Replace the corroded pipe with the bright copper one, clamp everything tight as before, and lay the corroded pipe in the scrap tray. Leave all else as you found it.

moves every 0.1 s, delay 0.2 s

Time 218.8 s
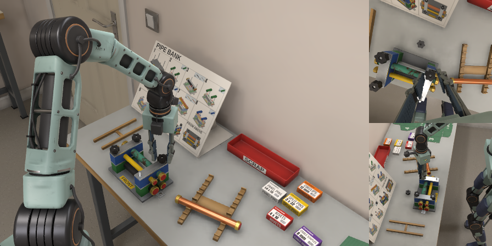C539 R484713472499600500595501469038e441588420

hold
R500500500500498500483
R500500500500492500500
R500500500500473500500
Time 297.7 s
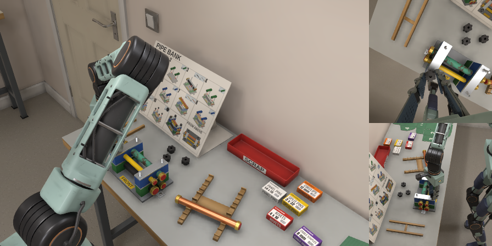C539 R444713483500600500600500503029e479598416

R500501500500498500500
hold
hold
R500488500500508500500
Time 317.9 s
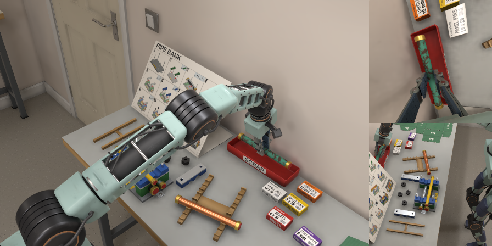C539 R571725494522595521432531434021e505629414

R498519501
R499521501
R500517500
R500512499
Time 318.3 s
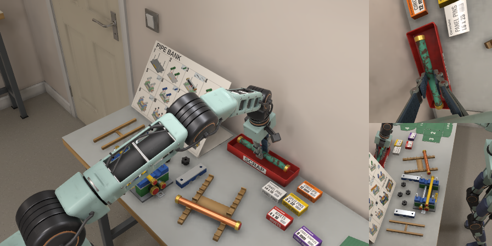C539 R571731494522595521432530434021e506631415

R499509500
R499504500
hold
hold
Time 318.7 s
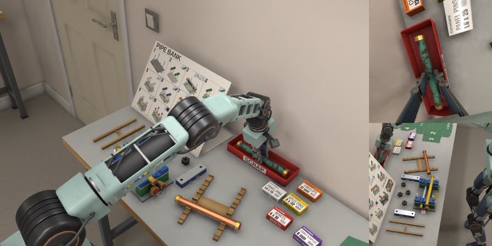C539 R571735494522595521432531434021e506635416

R500501500500500500510
R499498499500500500509
R496486497
R492473492
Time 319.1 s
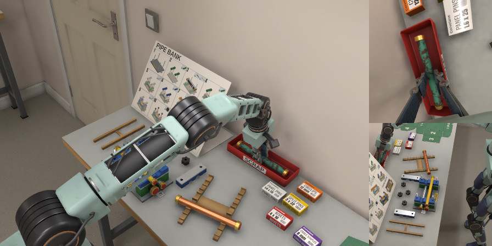C539 R571735494522595522432531434026e506634415

R483471481498499501500
R473477470496497502500
R467486462495495503500
R465493458495494504500
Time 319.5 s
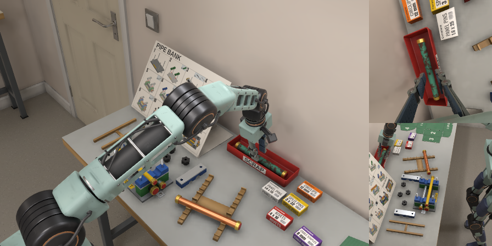C539 R565725488522596520432530433030e504623411

R464496457494494505500
R464497457494494505500
R463497457494494505500e492475476
R463497457494494505500e491476476
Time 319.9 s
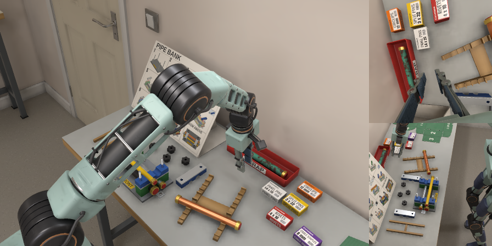C539 R550722470516598515437521425030e500605401

R464497457494494505500e489478478
R463497457494494505500e488479479
R464497457494495505500
R466499460495494505500
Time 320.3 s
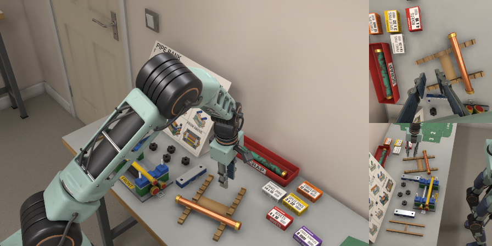C539 R534720451509599508443512419030e495594391

R474508470495494505500
R483515481495495505500
R491513491
R498505497
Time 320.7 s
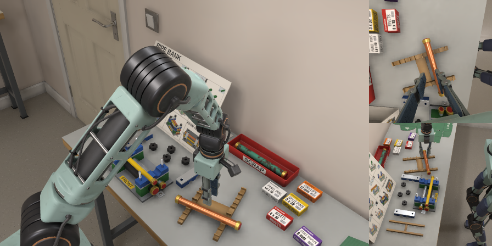C539 R522721437503600503449504414030e490587383

hold
hold
R502510500500500501510
R502521499
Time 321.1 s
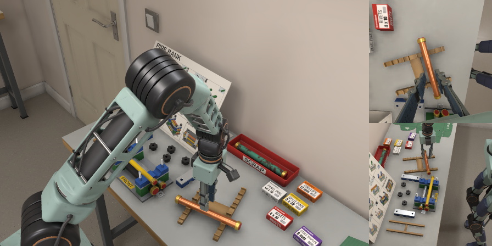C539 R520724434500600500451500413030e492588384

R502524499
R501519500
R500511500
R500504500
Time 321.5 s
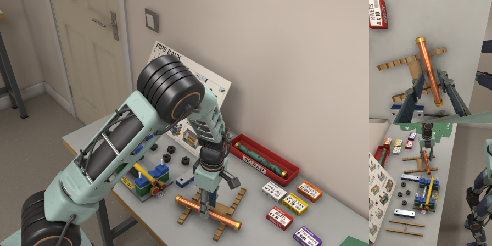C539 R521732434499600500451500413040e496593386

hold
hold
hold
R500500500500500500460
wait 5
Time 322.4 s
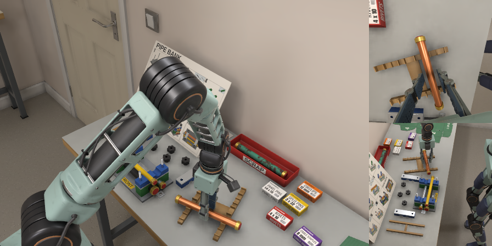C539 R521734434500600500451500413040e497594387

hold
hold
hold
hold
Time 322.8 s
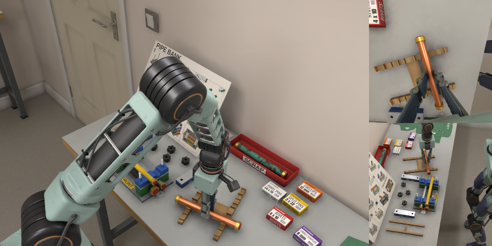C539 R521734434500600500451500413021e497594387

R500497500
R499485501
R497471502
R493459506499501501500
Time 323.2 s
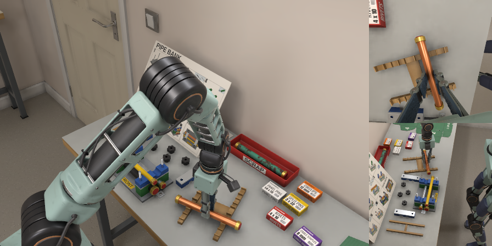C539 R521734434500600500451500413021e497594387

R487453513498501502500
R481454519496502504500
R475461523495504505500
R469473530493505507500
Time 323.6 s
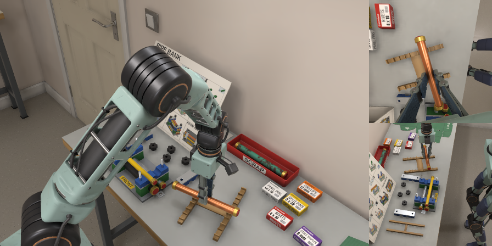C539 R518717437499600499450498414021e489586383

R464485534491506509500
R461495537490507510500
R461499537490508509500
R460499537490508509500
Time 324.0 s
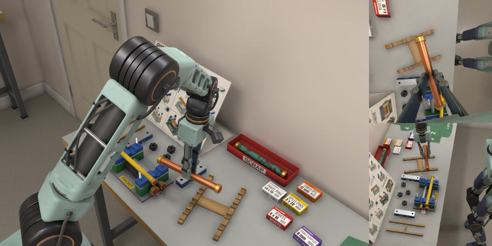C539 R504705450488599489444484418021e485586391

R461500536490507509500
R462500536489507509500
R462501536489507508500
R463508534489507507500
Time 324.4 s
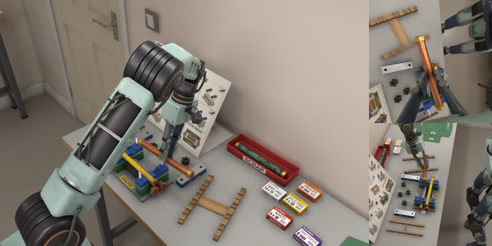C539 R487704466473593475439464429021e487598408

R467516530491506507500
R480525519495504505500
R494528507
R499519500500501500500
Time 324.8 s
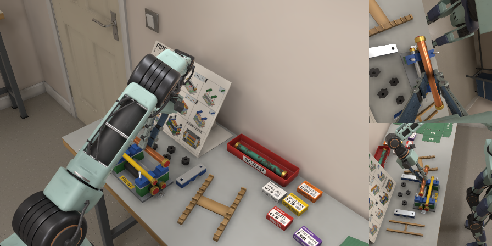C539 R471708481460584464438446443021e485616427

hold
hold
R501499500
R501501500
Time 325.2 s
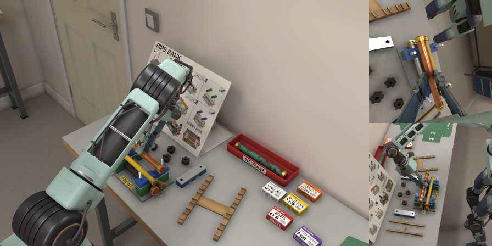C539 R469716483458583463438444446021e485622430

R501510500
R502518499
R501519500
R501514500
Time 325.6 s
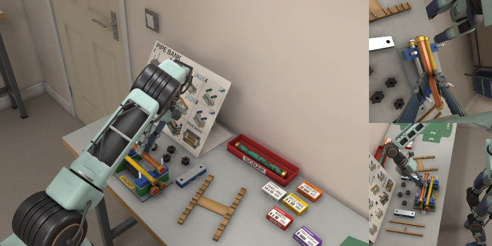C539 R469718482458583463438444445021e485622430

R500507500
hold
hold
R501501500500500500523
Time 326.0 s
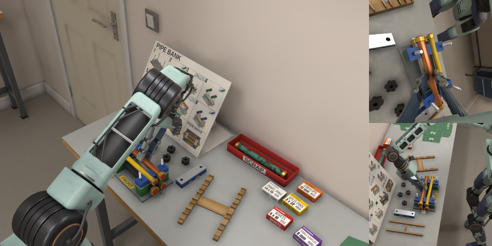C539 R469724482458583463438444445021e486626431

hold
R500500500
hold
hold
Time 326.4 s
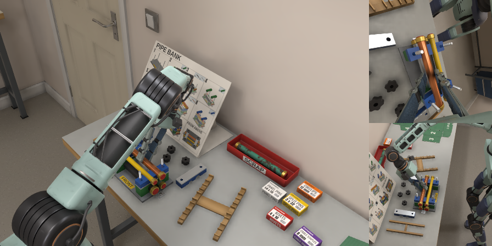C539 R470724482458583463438444445031e486626431

hold
R503493503
R509481507500500499500
R510468509500503497500
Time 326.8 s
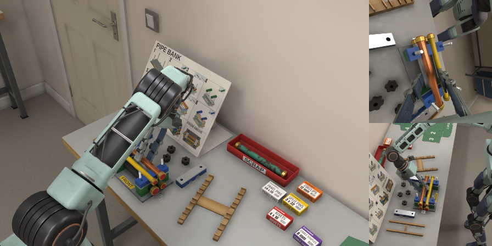C539 R469724482458583463438444445044e486626431

R505459506498509494500
R497460512497518488500
R489471525496528480500
R484485537496535477500
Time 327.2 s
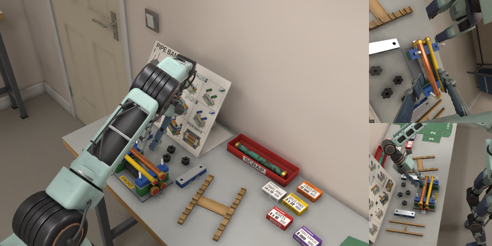C539 R473711485460584465432447450044e484620430

R481497543497539477500
R482504545499542478500
R481505545502542480500
R482511543504542482500
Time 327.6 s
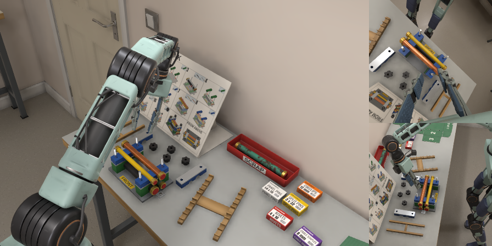C539 R467703500474594477404472495044e470612433

R485523537505540484500
R491535525506532488500e480508510
R496544512505523492500
R500543503504515495500
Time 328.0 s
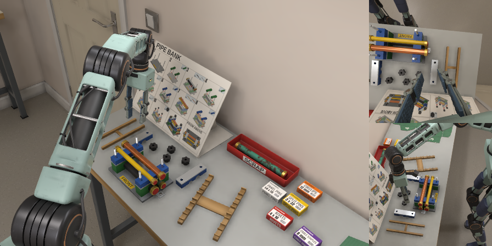C539 R459708518491599492415497553044e456615440

R500536500503510497500
R500523500502506498500
R501510500
R501503499
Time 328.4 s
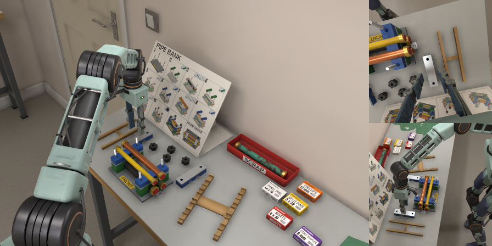C539 R458726522499600499432500574044e451619443

hold
hold
R500508500
R500515500
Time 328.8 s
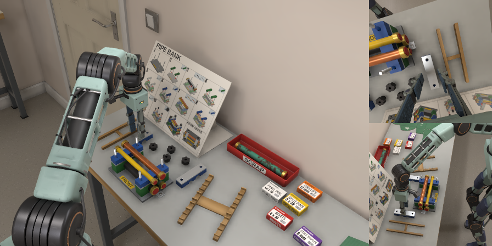C539 R458728521500600500434500575044e451619443

R500517499
R500513499
R500508499
hold
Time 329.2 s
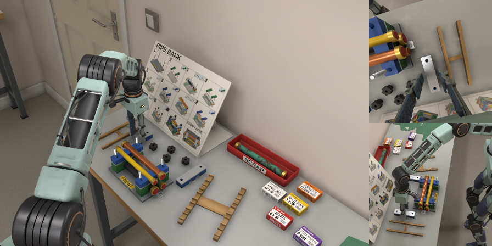C539 R458732521500600500434500575044e451622444

hold
hold
R500500500500499500460
R500500500500499500460
R500500500500500500460
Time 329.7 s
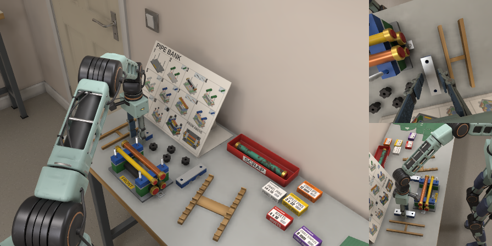C539 R458735521500600500434500575044e451623445

R500500500500500500465
hold
hold
R500491500
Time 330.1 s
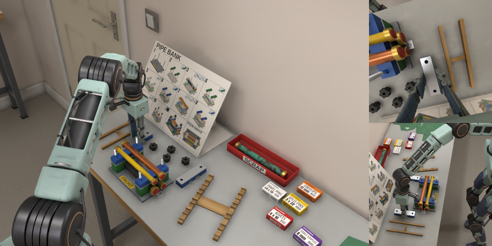C539 R458735521500600500433500574029e451623445

R500475501
R500458501
R500448500
R499446497
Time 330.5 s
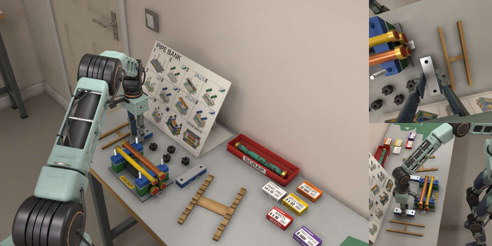C539 R458731521500600500433500574029e451620443

R499447493
R496459480
R493478462
R490492450
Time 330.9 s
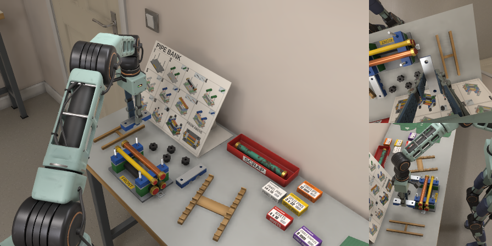C539 R458711520500600500433500574029e450608437

R490497446
R491503453
R493512465
R496514479
